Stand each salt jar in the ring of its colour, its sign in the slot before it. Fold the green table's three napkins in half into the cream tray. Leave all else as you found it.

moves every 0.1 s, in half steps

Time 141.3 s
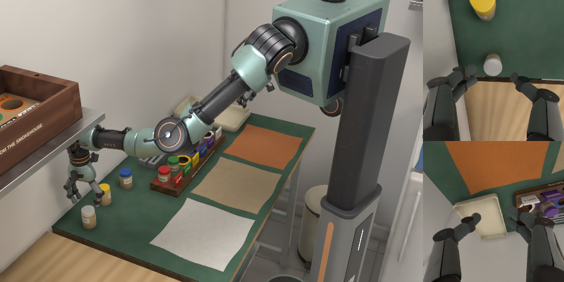C533 R538736695474594520439500420044t500469646i512530646m488530647e609699629 L407751555500600500591500458059t500539645i512463646m488463647e480676530

hold
L504496502
hold
L504496502
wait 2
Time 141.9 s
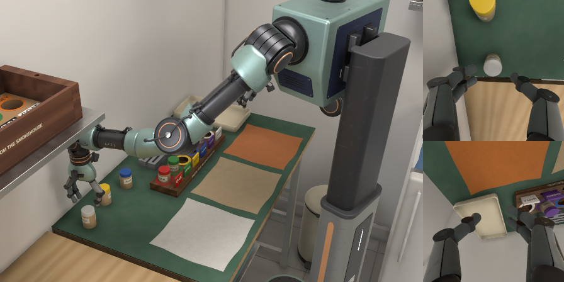C533 R538736695474594520439500420044t500469646i512530646m488530647e609699629 L407751555500600500591500458059t500539645i512463646m488463647e480676530

hold
L503502500
L503510500
L503518500
L503524500
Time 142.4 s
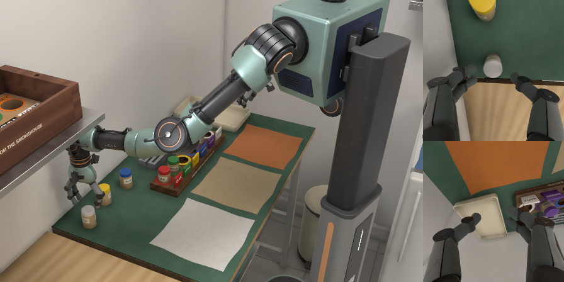C533 R538736695474594520439500420044t500469646i512530646m488530647e609699629 L407753555500600500591500458059t500539645i512463646m488463647e480676531

L504528502
L504526502
L503520500
L504514499
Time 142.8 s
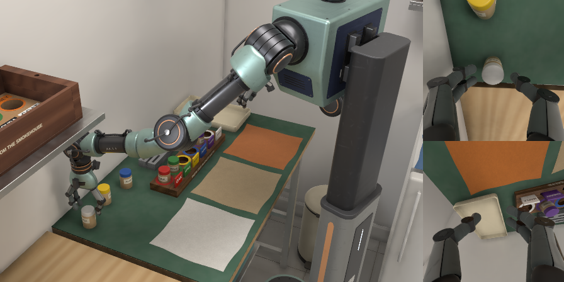C533 R538736695474594520439500420044t500469646i512530646m488530647e609699629 L407759556500600500591500458059t500539645i512463646m488463647e480676535

L504506499
hold
hold
Lt500496500i500504500m500504500
Lt500495500i500505500m500505500
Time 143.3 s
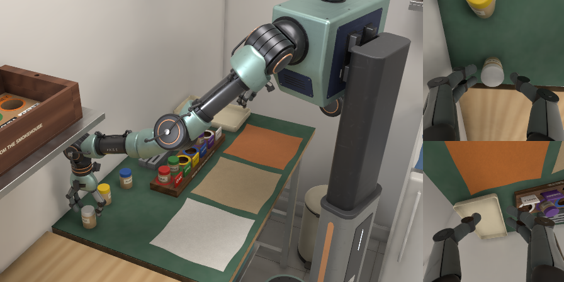C533 R538736695474594520439500420044t500469646i512530646m488530647e609699629 L407760556500600500591500458056t500537645i512464646m488464647e480676535

Lt500495500i500505500m500505500
Lt500495500i500505500m500505500
Lt500495500i500505500m500505500
Lt500495500i500505500m500505500
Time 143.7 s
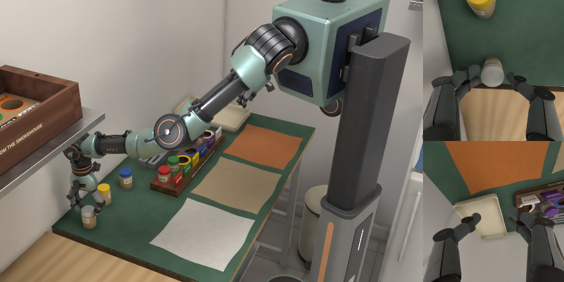C533 R538736695474594520439500420044t500469646i512530646m488530647e609699629 L407760556500600500591500458044t500531645i512470647m488470647e480676535

Lt500495500i500505500m500505500
Lt500495500i500505500m500505500
Lt500495500i500505500m500505500
Lt500495500i500505500m500505500
Lt500497499i500502499m500503499
Lt500491497i500506498m500507498
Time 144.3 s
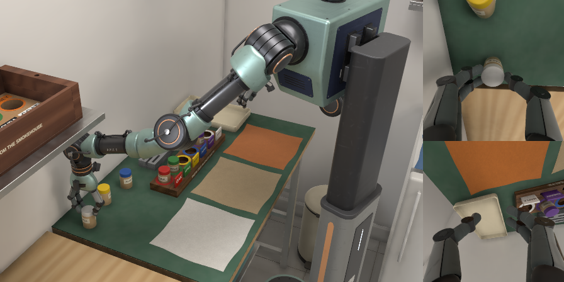C533 R538736695474594520439500420044t500469646i512530646m488530647e609699629 L407760556500600500591500458034t500526646i512475647m488475647e480676535

Lt500485494i500511496m500512496
Lt500484494i500512496m500513496
Lt500484495i500513497m500513496
hold
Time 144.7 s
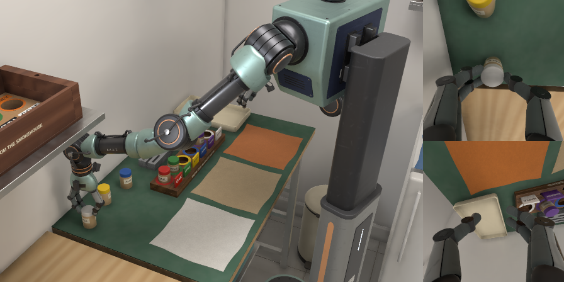C533 R538736695474594520439500420044t500469646i512530646m488530647e609699629 L407760555500600500591500458032t500524645i512476646m488476647e480676535

hold
L503486500
L504476502
L508460504
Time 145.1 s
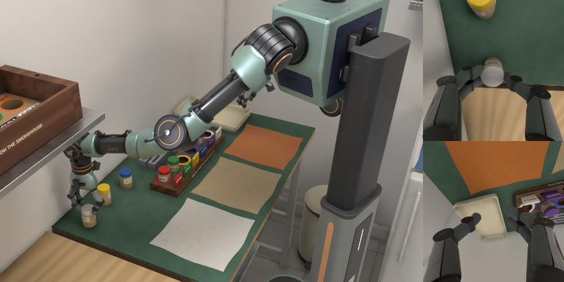C533 R538736695474594520439500420044t500469646i512530646m488530647e609699629 L407759556500600500591500458032t500524645i512476647m488476646e480676534

L516450511
L527442525
L540442540
L549444551
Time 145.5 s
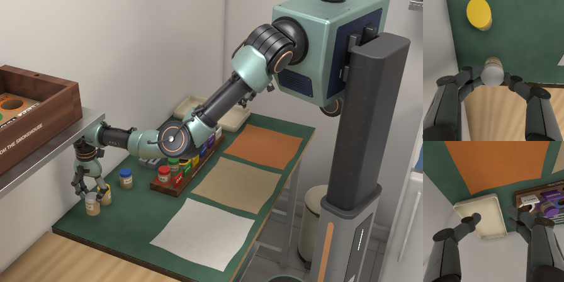C533 R538736695474594520439500420044t500469646i512530646m488530647e609699629 L411748560500600500591500458032t500524645i512476647m488476646e484678528

L554448557
L553454563500498500500
L554460567500496500500
L552466571500492500500
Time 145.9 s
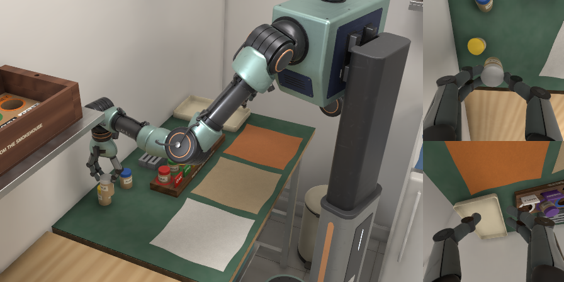C533 R538736695474594520439500420044t500469646i512530646m488530647e609699629 L421740571499600500591500459032t500524645i512476647m488476646e488682528

L552474574500488500500
L550480578500486500500
L545488579500486500500
L545492582502488499500
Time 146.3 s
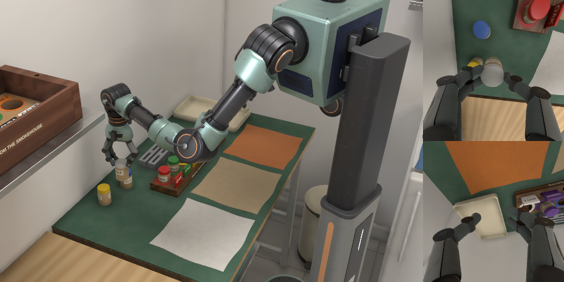C533 R538736695474594520439500420044t500469646i512530646m488530647e609699629 L432736588499600500595500468032t500524645i512476647m488476646e493687538

L545496582502488499500
L542496578500488500500
L544498580500486500500
L544496580500486500500
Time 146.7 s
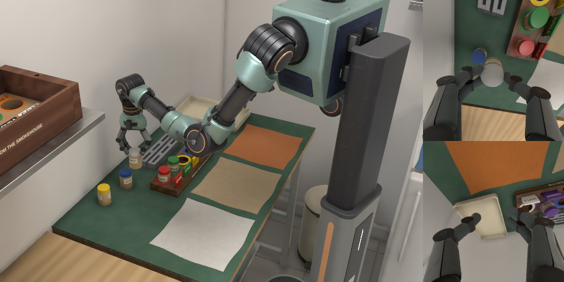C533 R538736695474594520439500420044t500469646i512530646m488530647e609699629 L439735603500600500597500475032t500524645i512476647m488476646e500690553

L544496580500486500500
L544496580501488502500
L544498580501488502500
L544498577500488500500
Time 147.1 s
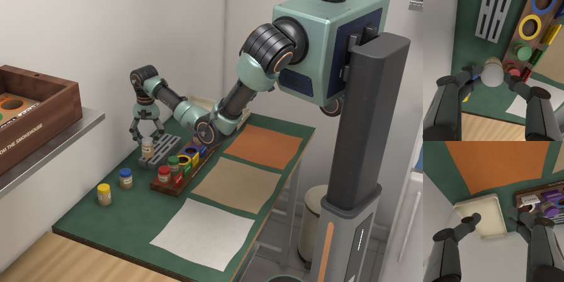C533 R538736695474594520439500420044t500469646i512530646m488530647e609699629 L449735621500600500599500485032t500524645i512476647m488476646e507690567

L542498574500488500500
L535498562500488500500
L529496554501490502500
L520496535501494502500
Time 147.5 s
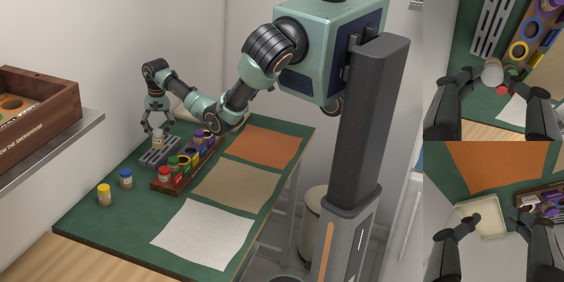C533 R539736695474594520439500420044t500469646i512530646m488530647e609699629 L457735635500600500600500494032t500524645i512476647m488476646e512687578

L514496525501496502500
L509498511500498500500
hold
hold
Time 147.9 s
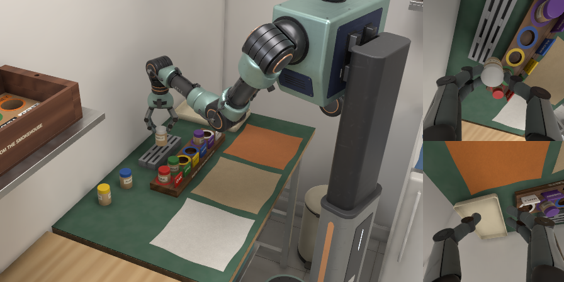C533 R539736695474594520439500420044t500469646i512530646m488530647e609699629 L458735638499600500600501495032t500524645i512476647m488476646e513686581

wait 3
L502498496
L501498494
hold
hold
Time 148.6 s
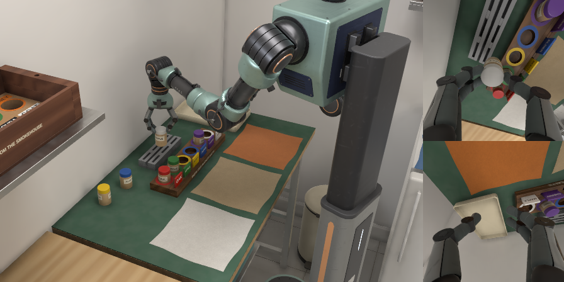C533 R539736695474594520439500420044t500469646i512530646m488530647e609699629 L458735638499600500600501495032t500524645i512476647m488476646e513686580

hold
B500500496
B499499484
B498497467
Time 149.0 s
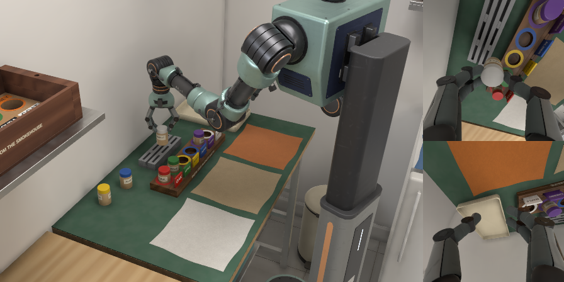C533 R542736696474594520437500422044t500469646i512530646m488530647e610699628 L460736641499600500600501493032t500524645i512476647m488476646e513686582

B498495451
B497494438
B496494430
B496494428
